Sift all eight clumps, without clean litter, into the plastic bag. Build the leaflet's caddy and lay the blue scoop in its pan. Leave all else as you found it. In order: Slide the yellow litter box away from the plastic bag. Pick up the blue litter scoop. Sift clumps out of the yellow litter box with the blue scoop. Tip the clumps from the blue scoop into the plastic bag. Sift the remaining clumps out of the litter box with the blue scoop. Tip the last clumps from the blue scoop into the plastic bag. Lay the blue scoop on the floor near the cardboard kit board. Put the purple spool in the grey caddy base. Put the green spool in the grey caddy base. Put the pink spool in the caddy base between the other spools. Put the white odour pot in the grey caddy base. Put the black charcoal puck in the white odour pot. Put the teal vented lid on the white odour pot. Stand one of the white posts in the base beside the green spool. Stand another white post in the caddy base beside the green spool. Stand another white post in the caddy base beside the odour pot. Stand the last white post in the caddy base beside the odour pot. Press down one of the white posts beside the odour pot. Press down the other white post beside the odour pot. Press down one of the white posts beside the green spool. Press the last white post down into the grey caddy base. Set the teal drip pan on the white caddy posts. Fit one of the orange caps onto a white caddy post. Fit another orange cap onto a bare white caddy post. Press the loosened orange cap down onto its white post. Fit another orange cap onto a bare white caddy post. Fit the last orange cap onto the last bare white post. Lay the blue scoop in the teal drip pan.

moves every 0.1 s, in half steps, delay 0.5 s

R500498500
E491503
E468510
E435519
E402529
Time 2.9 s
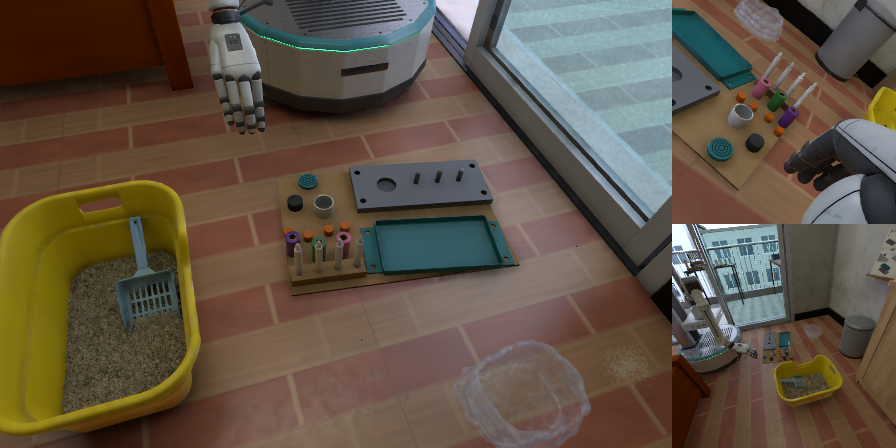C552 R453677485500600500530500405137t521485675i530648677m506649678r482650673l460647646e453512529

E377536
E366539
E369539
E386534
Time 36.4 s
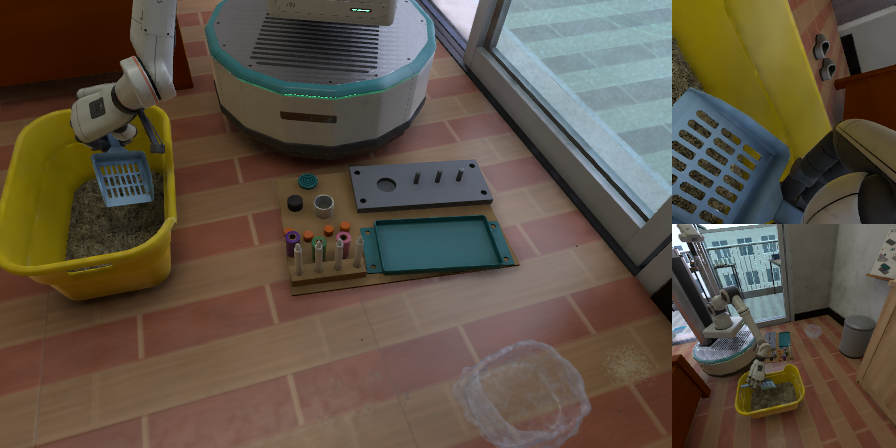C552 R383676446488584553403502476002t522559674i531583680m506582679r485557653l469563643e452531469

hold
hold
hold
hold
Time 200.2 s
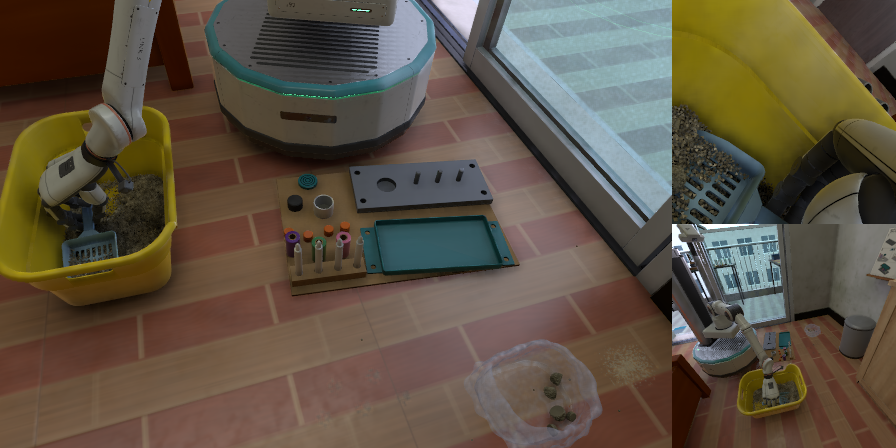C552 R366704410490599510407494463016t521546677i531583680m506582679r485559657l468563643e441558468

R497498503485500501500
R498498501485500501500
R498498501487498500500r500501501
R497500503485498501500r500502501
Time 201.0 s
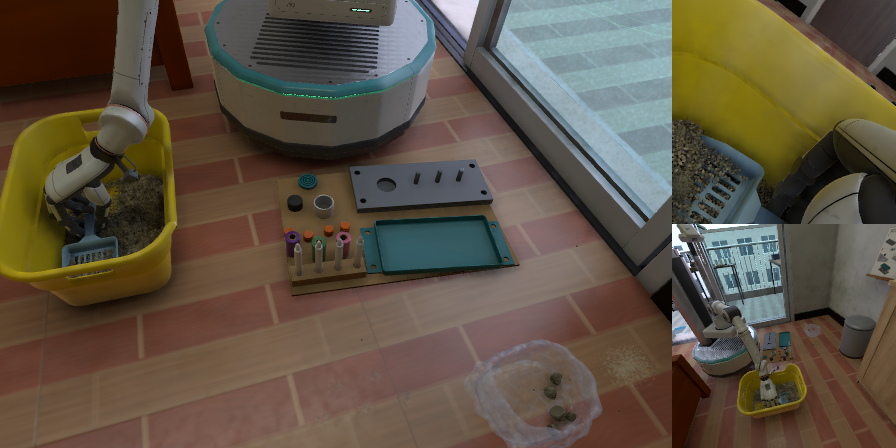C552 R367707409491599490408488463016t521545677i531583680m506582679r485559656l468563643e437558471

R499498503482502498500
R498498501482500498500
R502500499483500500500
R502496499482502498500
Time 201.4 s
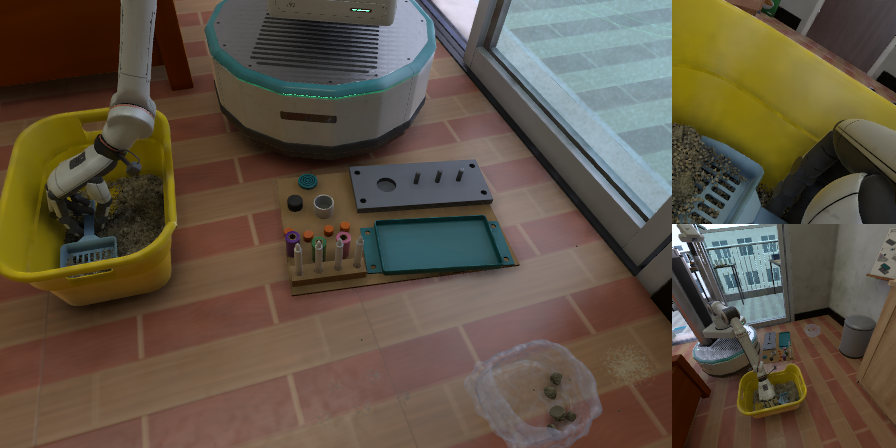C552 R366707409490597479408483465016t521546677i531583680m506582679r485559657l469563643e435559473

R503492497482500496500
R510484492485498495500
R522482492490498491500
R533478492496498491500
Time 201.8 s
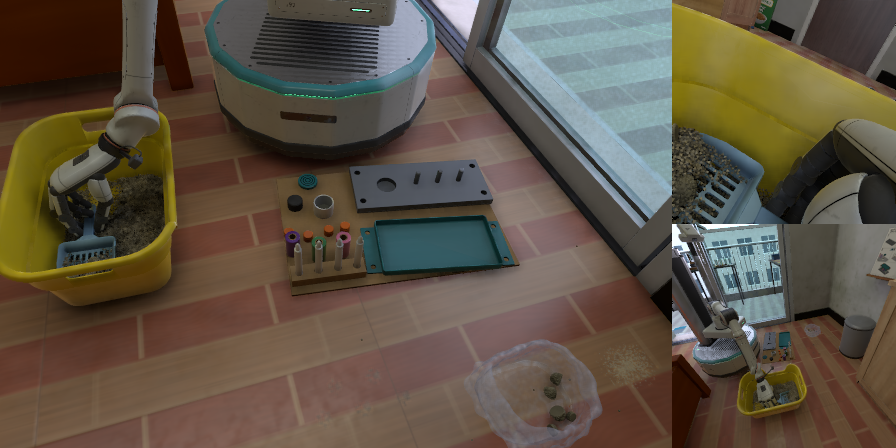C552 R366707409491595469408480467016t521546677i531583680m506582679r485561658l469563643e433561475

R538480492500498489500
R536480493502496489500
R530482495503496490500
R516488498
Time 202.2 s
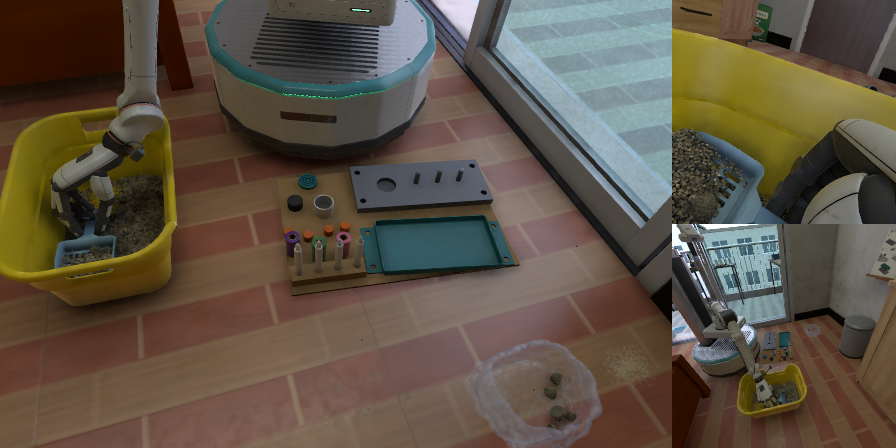C552 R368705407494591459407480469016t521546677i531583680m506582679r485561658l469563643e432562476

R506496500
hold
hold
hold
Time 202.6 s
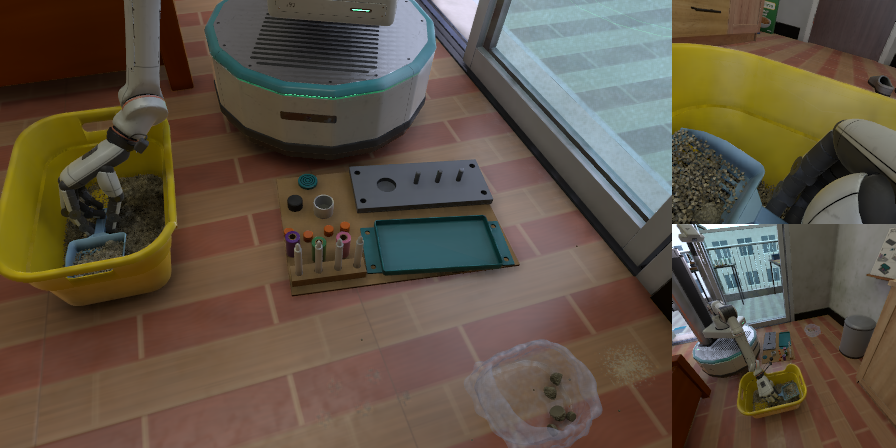C552 R377701405502591460406487467016t521546677i531583680m506582679r485561658l469563643e434554475

hold
hold
hold
hold
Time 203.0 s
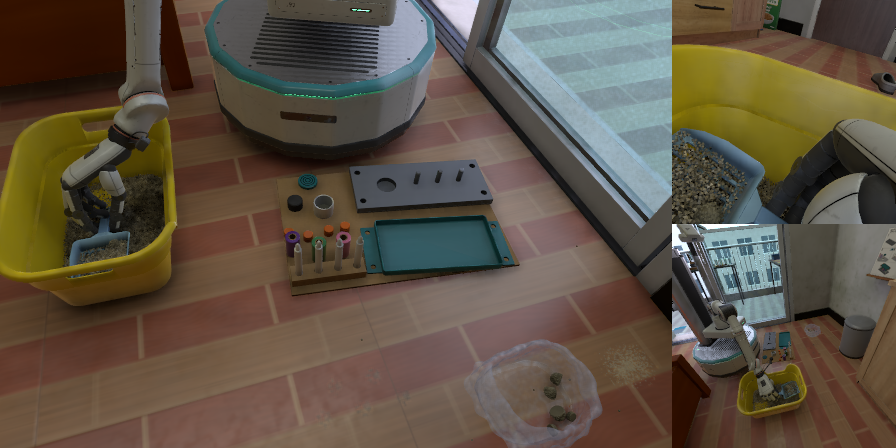C552 R378701405503592460406488467016t521546677i531583680m506582679r485562658l469563643e434553475

R500496500
hold
hold
hold
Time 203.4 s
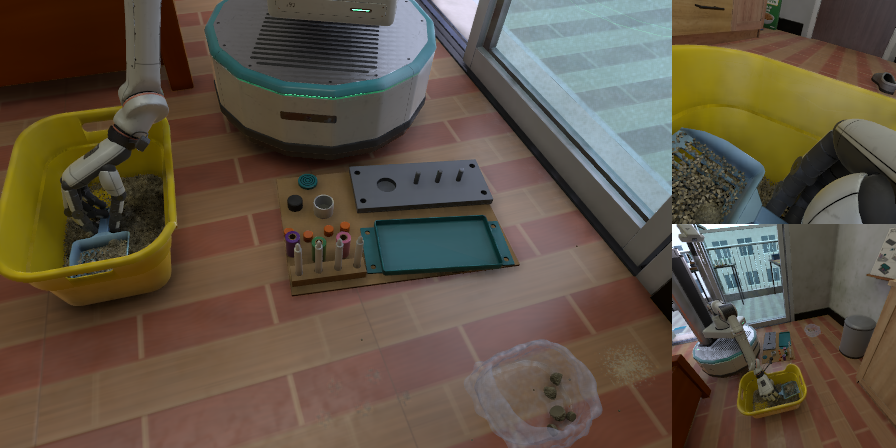C552 R378701405503592460406488467016t521546677i531583680m506582679r485562658l469563643e434553475

R500496500500500500500
hold
hold
hold
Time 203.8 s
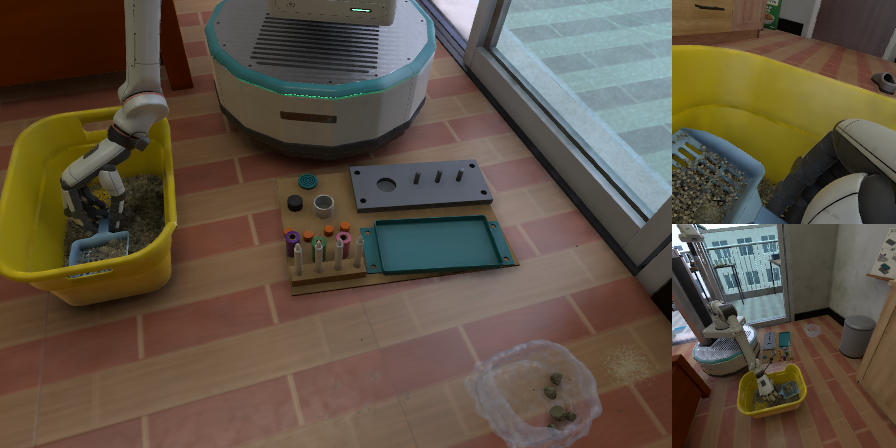C552 R377701405503592460406488467016t521546677i531583680m506582679r485562658l469563643e434553475

hold
hold
hold
R496494518503500501500
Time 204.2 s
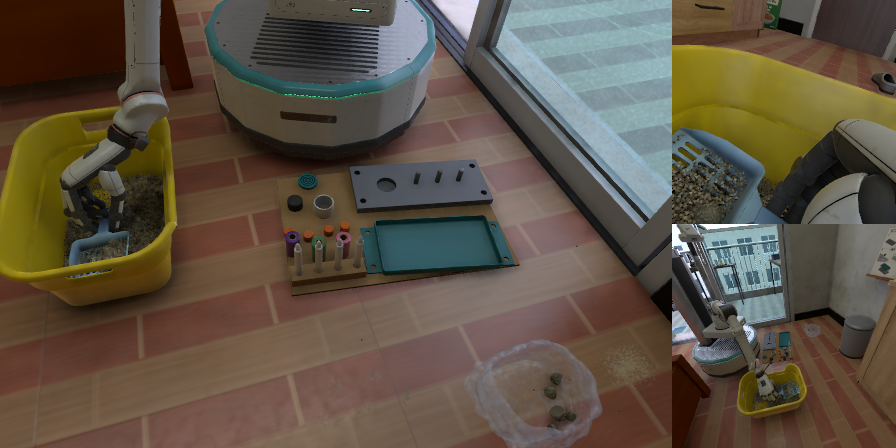C552 R377701405503592460406488467016t521546677i531583680m506582679r485562658l469563643e434553475

R491490540507500502500
R486486561509500501500
R483484575511500502500
R481482580513500501500
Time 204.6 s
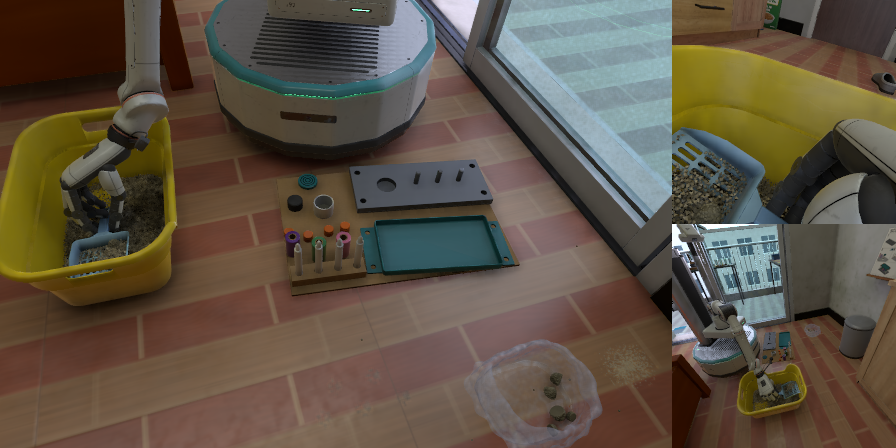C552 R377701405503592460406488467016t521546677i531583680m506582679r485562658l469563643e434553475

R482482577513500501500
R487486562511500502500
R492490541507500502500
R495494521
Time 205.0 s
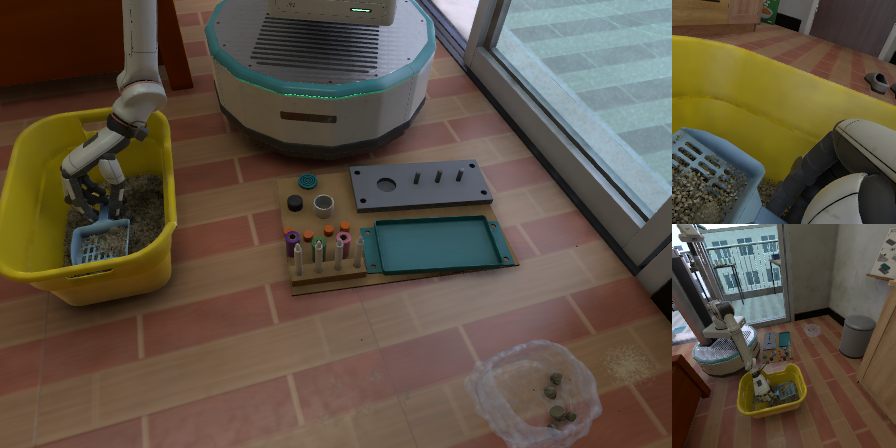C552 R375699415502594465407489466016t521546677i531583680m506582679r485562658l469563643e433549478

hold
hold
hold
hold
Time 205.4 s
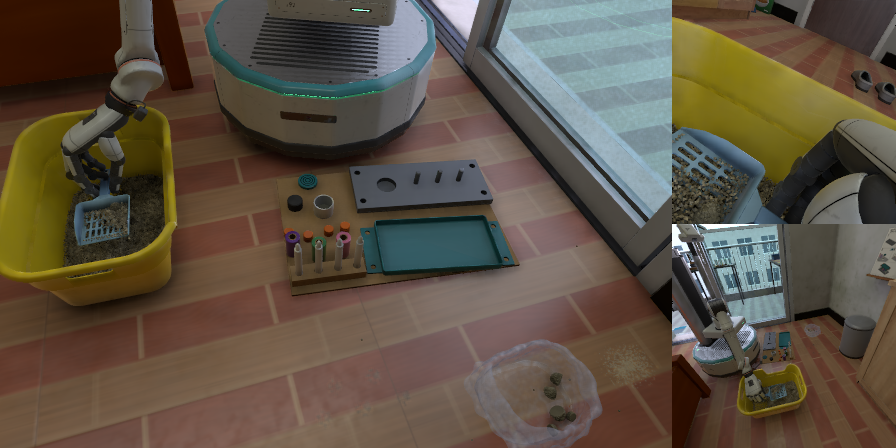C552 R372696431500597474407490465016t521546677i531583680m506582679r485562658l469563643e429542485

hold
R500496500
hold
hold
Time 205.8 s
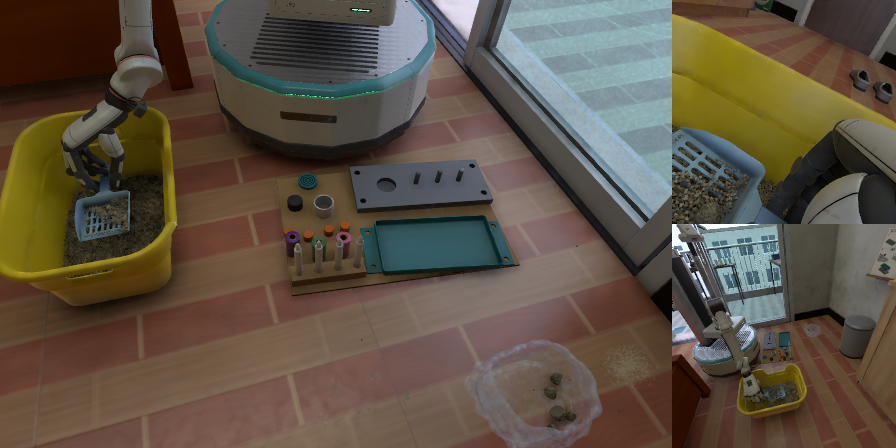C552 R371696432500597474407491465016t521546677i531583680m506582679r485562658l469563643e429541486

hold
hold
hold
hold
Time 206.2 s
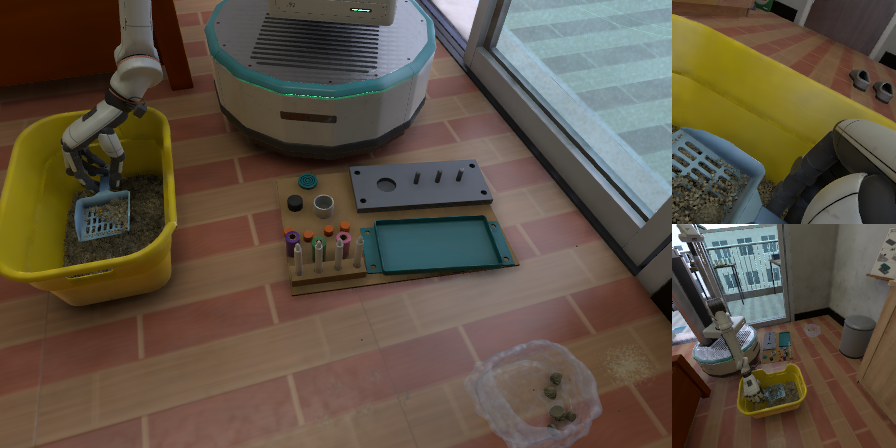C552 R371696432500597474407491465016t521546677i531583680m506582679r485562658l469563643e429541486

hold
hold
hold
hold
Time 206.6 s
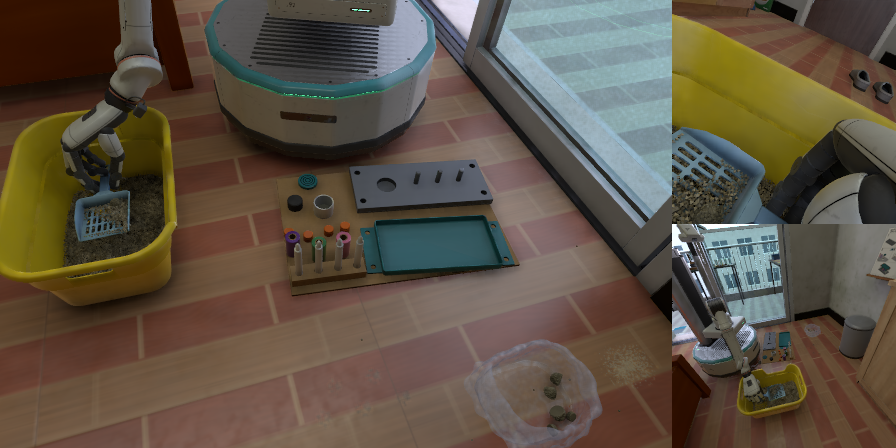C552 R371696432500597474407491465016t521546677i531583680m506582679r485562658l469563643e429541486

hold
hold
hold
hold
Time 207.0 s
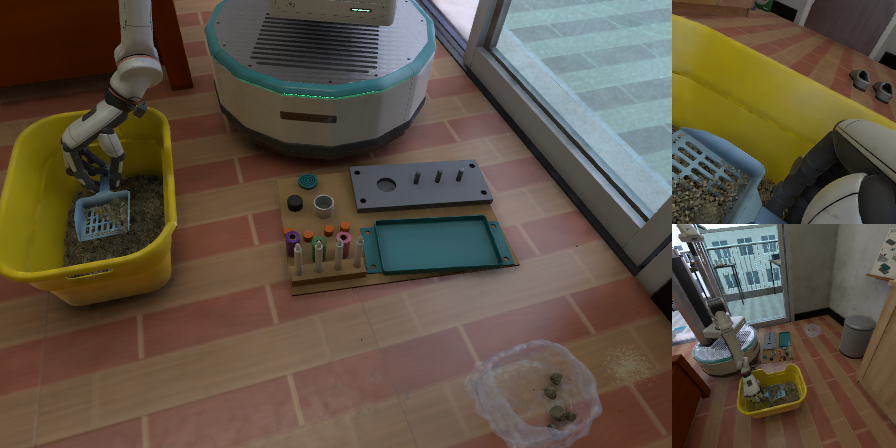C552 R371696432500597474407491465016t521546677i531583680m506582679r485562658l469563643e429541486

hold
hold
hold
hold
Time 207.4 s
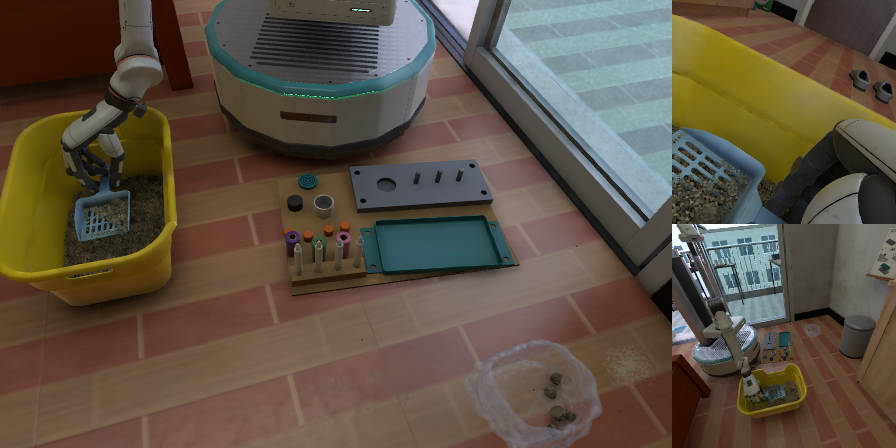C552 R371696432500597474407491465016t521546677i531583680m506582679r485562658l469563643e429541486

hold
hold
hold
hold
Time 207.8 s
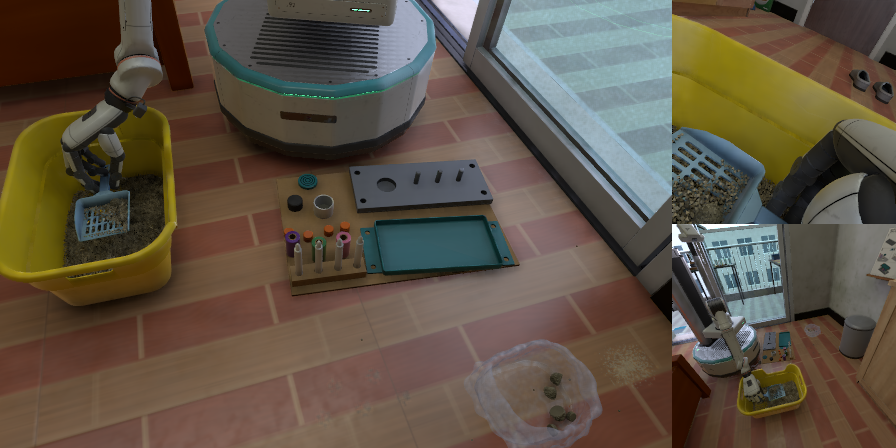C552 R371696432500597474407491465016t521546677i531583680m506582679r485562658l469563643e429541486

hold
hold
hold
hold
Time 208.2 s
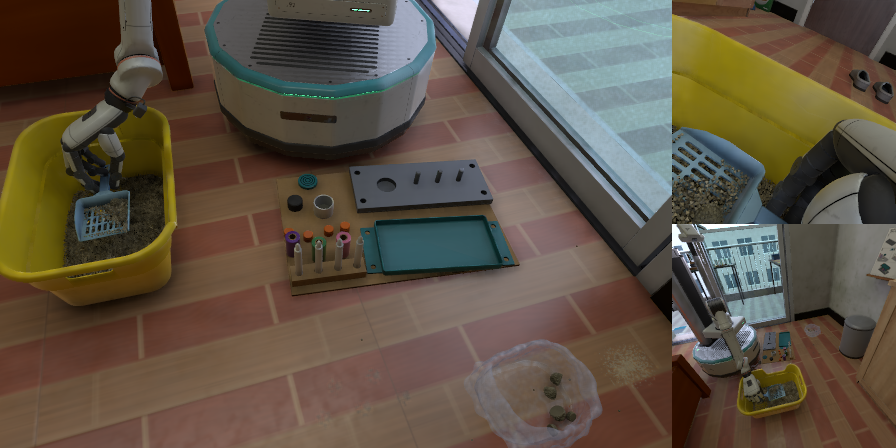C552 R371696432500597474407491465016t521546677i531583680m506582679r485562658l469563643e429541486

hold
hold
hold
hold
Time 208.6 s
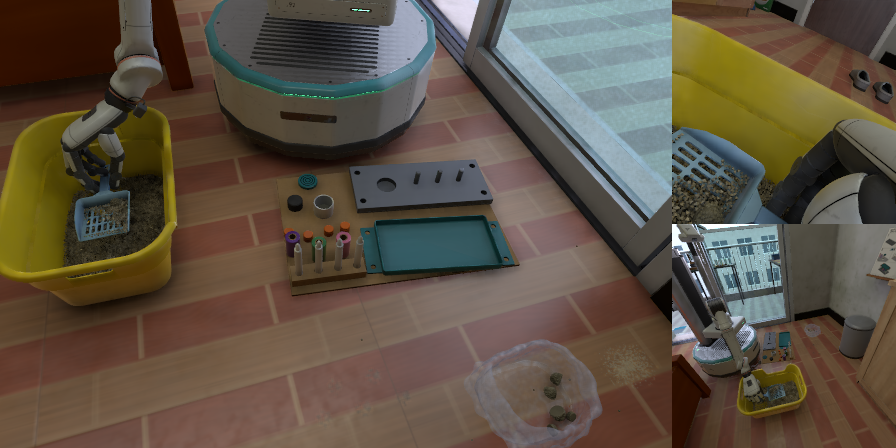C552 R371696432500597474407491465016t521546677i531583680m506582679r485562658l469563643e429541486

hold
hold
R493492498510502503500
R484488497517504504500
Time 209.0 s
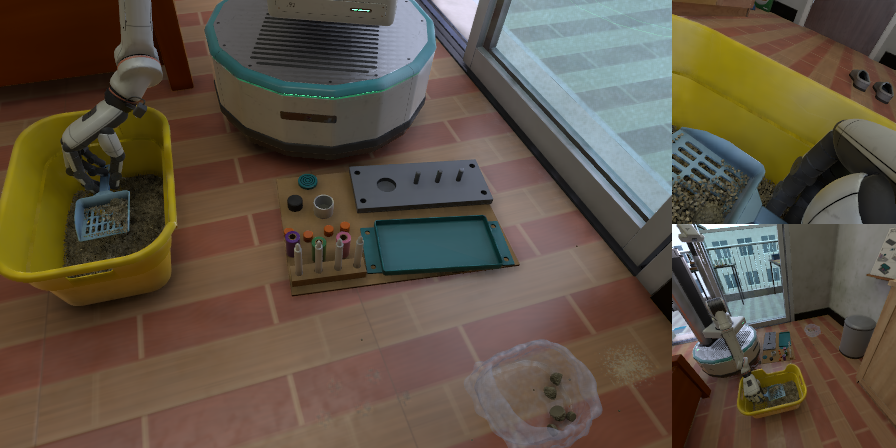C552 R371696432500597474407491465016t521546677i531583680m506582679r485562658l469563643e429541486

R472486493524502506500
R465488492527500509500
R465486485528498513500
R475490484528498513500
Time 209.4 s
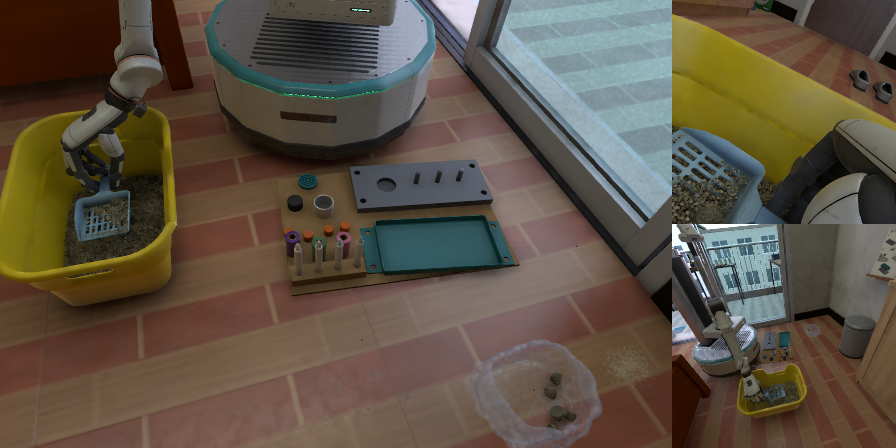C552 R371696433499597477407491466016t521546677i531583680m506582679r485562659l469563643e429541485

R486490480528498513500
R499490475530498512500
R506492470529498510500
R509494467531500508500
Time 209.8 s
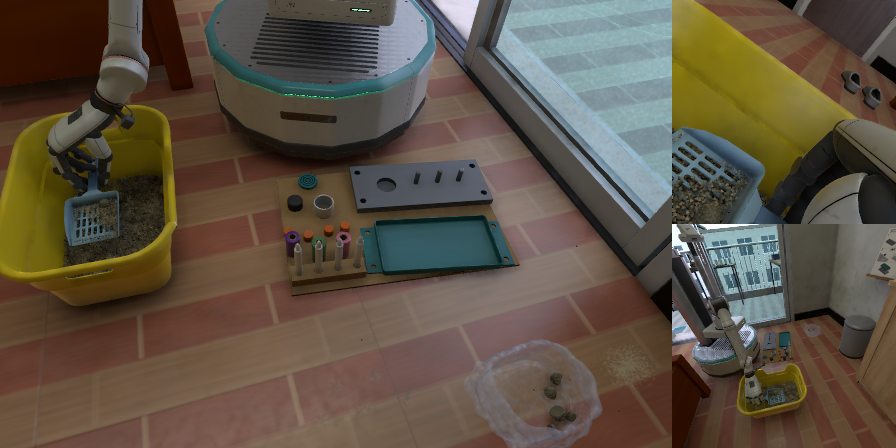C552 R363694432493600495407492465016t521546677i531583680m506582679r485562659l469563643e433540481

R509506462527500505500
R511520460520500501500
R512524463508500499500
R515520471495500498500r500495497
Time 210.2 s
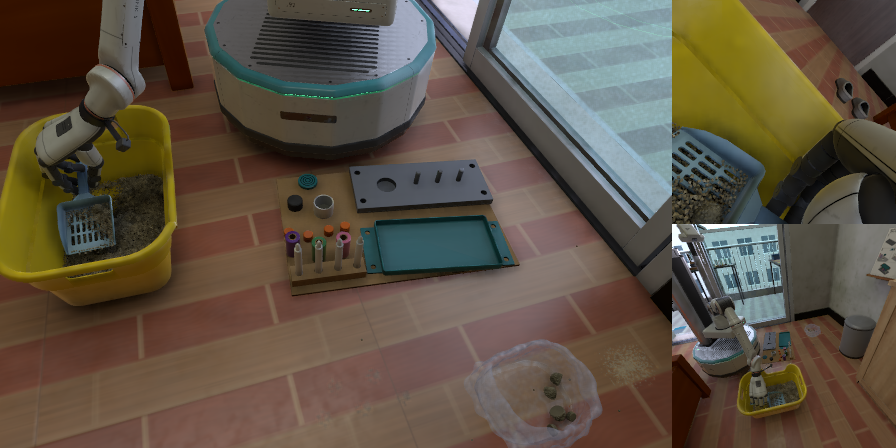C552 R362693427485598516408492462016t521546677i531583680m506582679r485562659l469563643e438544474

R513516478486500497500r500494496
R513516478483500496500r500494495
R511516479483500496500r500499499
R510516481486500497500r500501501
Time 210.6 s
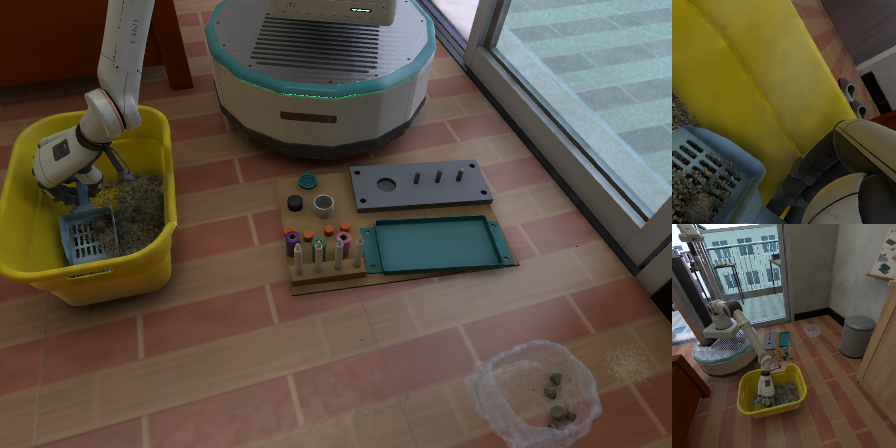C552 R363695421484594530408497461016t521546677i531583680m506582679r485563660l469563643e442551469

R507510489490500497500
R504502494
hold
hold
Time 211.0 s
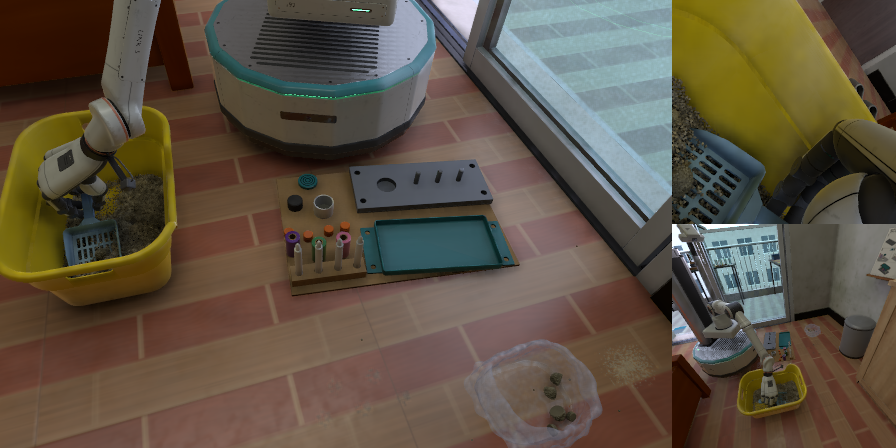C552 R366700415487597521408496462016t521546677i531584680m506582679r485557655l468563643e442554467

hold
hold
hold
R500502494494500500500
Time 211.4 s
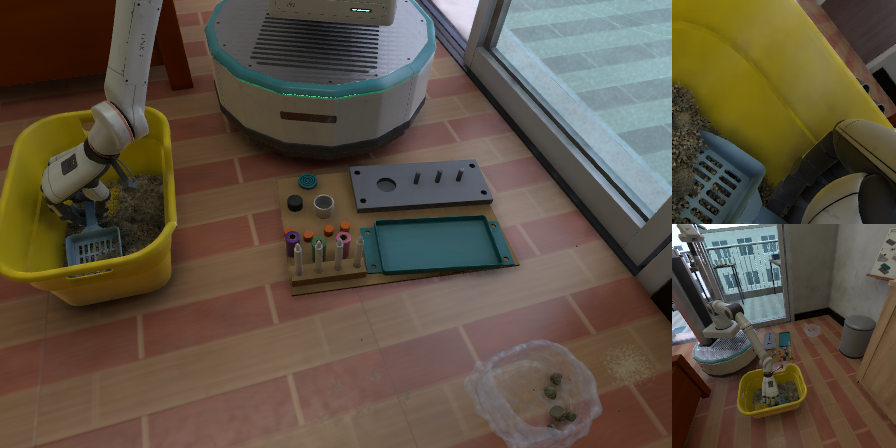C552 R368702413489598516408496462016t521546677i531584680m506582679r485559657l469563643e442556467

R500508489490500497500
R503514486488500496500
R503514484486500497500
R504516483487500499500
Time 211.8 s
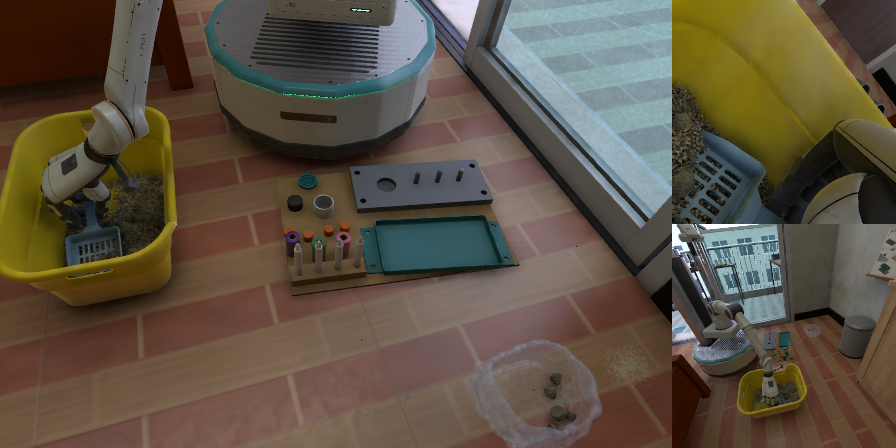C552 R368702413489598516408496462016t521546677i531584680m506582679r485559657l469563643e442556467

R503514484487500499500
R503508490487500499500
R503502497487500499500
R502498499487500500500
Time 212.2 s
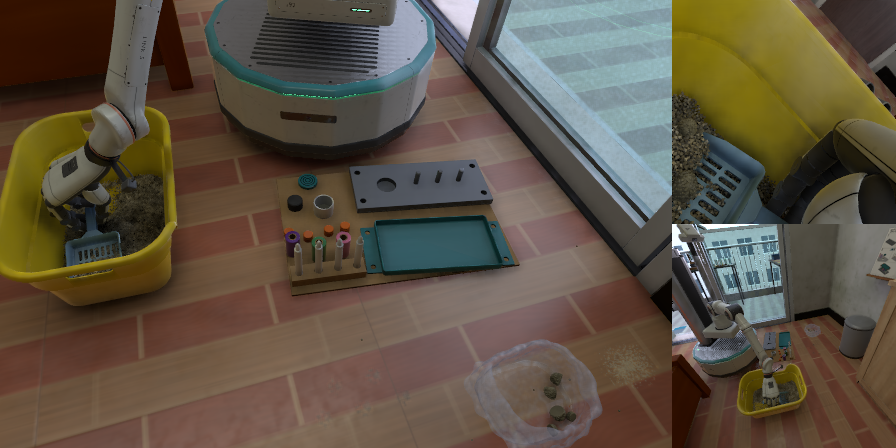C552 R368705410491599508407495463016t521546677i531583680m506582679r485559657l469563643e441558468

R500498500487500500500r500502501
R501496502487500500500r500503502
R501496502485500501500r500504503
R500496500485500501500r499505504
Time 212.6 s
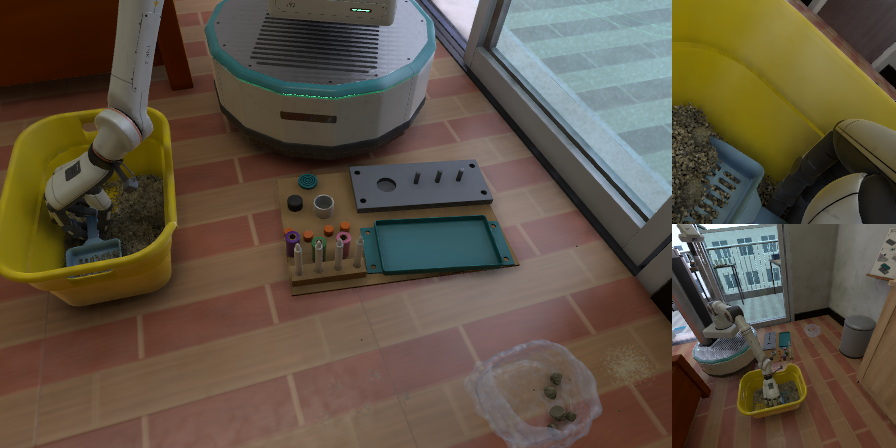C552 R369707407492600499407492463016t520546677i531583680m506582679r485558656l469563643e440559469

R502496499485500499500r499507505
R502496499484500497500r498508506
R500496500482500498500
R500496500482500498500
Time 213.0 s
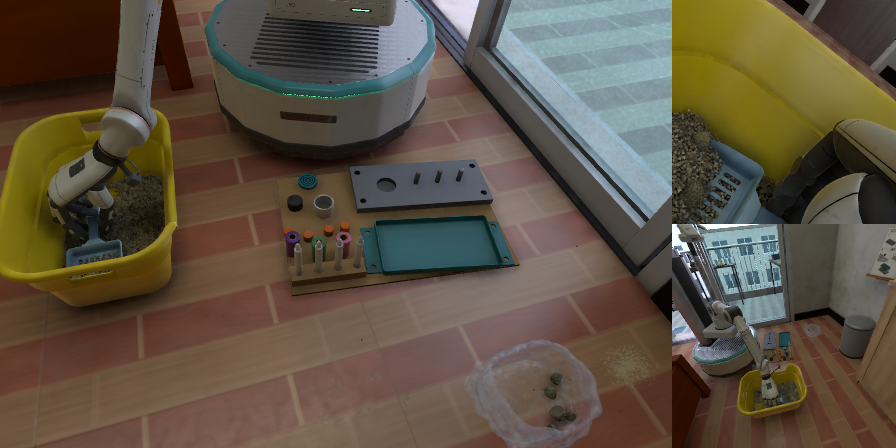C552 R369707407491599490408488464016t520545677i531583680m506582679r485558656l469563643e438559470

R502496499482500498500
R502496499482500498500
R503496501483500496500
R506492500483500496500
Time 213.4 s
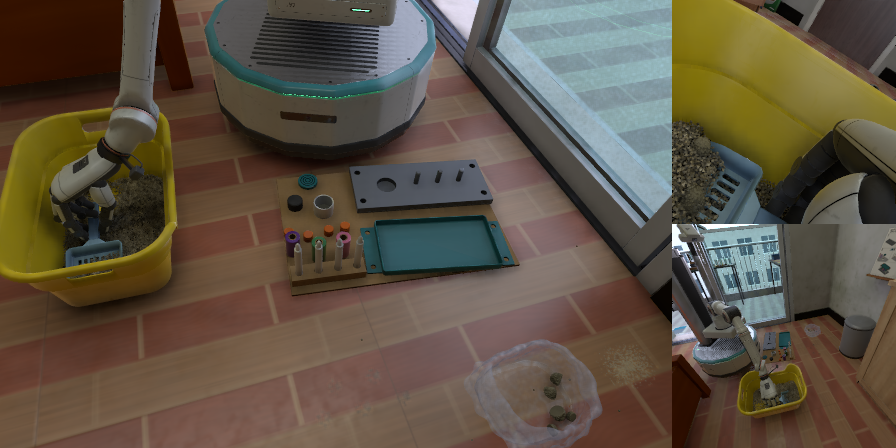C552 R369707407492598482408486465016t520546677i531583680m506583679r485559656l469563643e437559471

R514486497485500493500
R525480497488500490500
R527476498492498490500
R526476501494498489500
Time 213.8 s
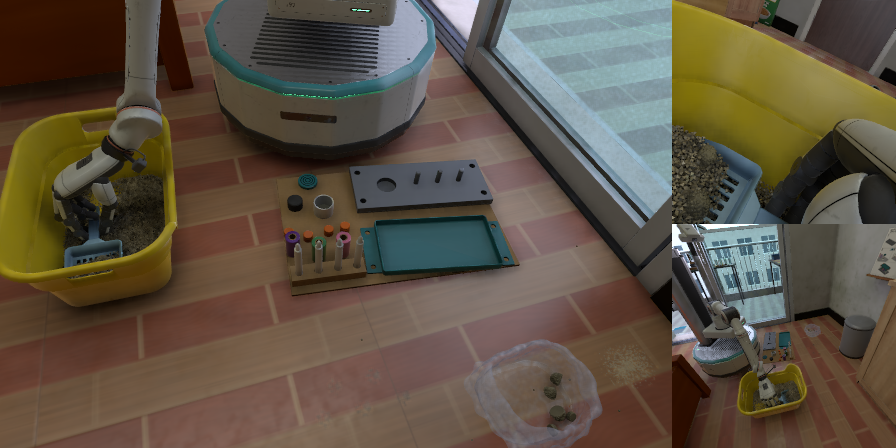C552 R370707406493595471407483466016t520546677i531583680m506583679r484561657l469563643e435560473

R522480500495498491500
R513488500496498495500
hold
hold
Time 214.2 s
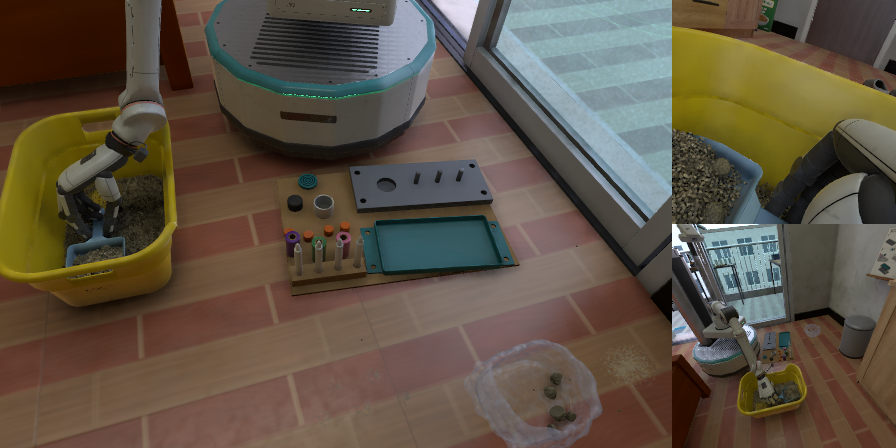C552 R374704405498593463407485468016t520546677i531583680m506583679r484562658l469563643e434556474

R500496500497500499500
hold
hold
hold
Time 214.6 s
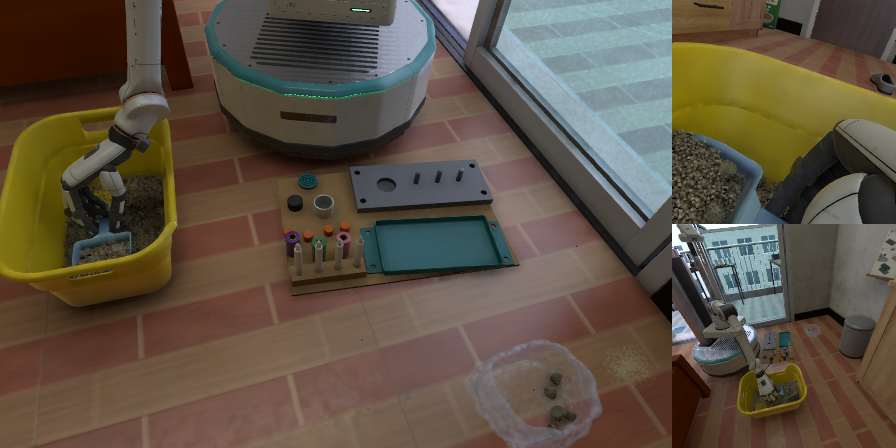C552 R378701405502592461406488467016t520546677i531583680m506583679r484562658l469563643e435553474

hold
hold
hold
hold
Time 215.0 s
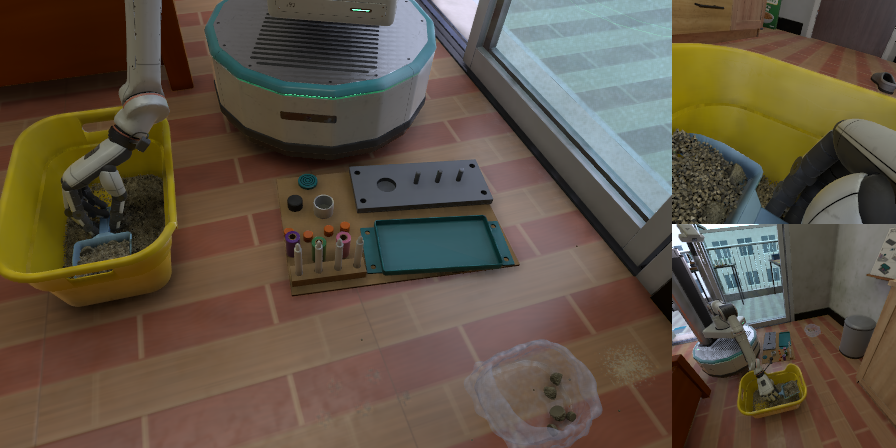C552 R378701405502592460406488467016t520546677i531583680m506583679r484562658l469563643e434553475

hold
hold
hold
hold
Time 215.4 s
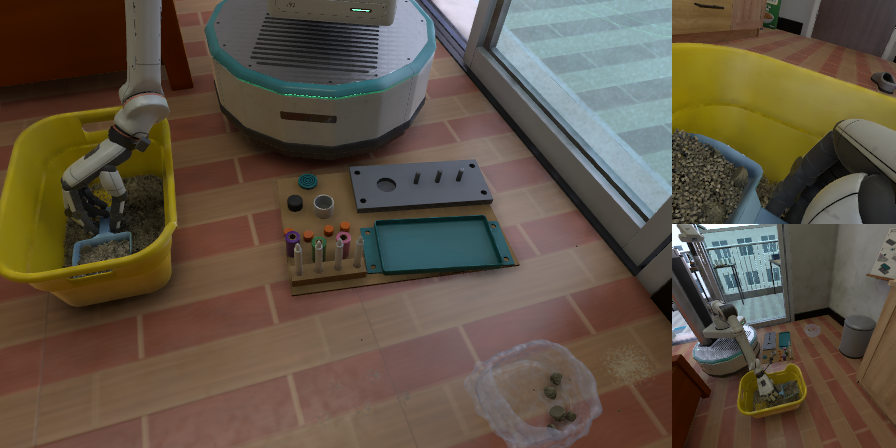C552 R378701405503592460406488467016t520546677i531583680m506583679r484562658l469563643e434553475

hold
hold
hold
hold
